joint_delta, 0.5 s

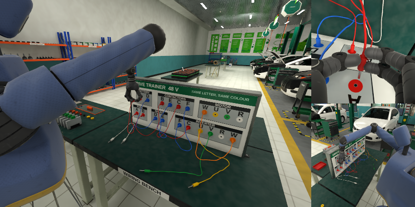R joints 114 -8 -104 87 -70 18 64, 693 322 256, 11 7 -99, -55 83 0, 5, tips 0 -15 159, 15 12 159, -15 12 161. Torso joints 718. Base. Camera 221 -688 642, 53 78 -34, 83 -56 1

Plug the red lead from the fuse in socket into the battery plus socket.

R495487494452494514489495t500514491i500490495m500486493 B500500500
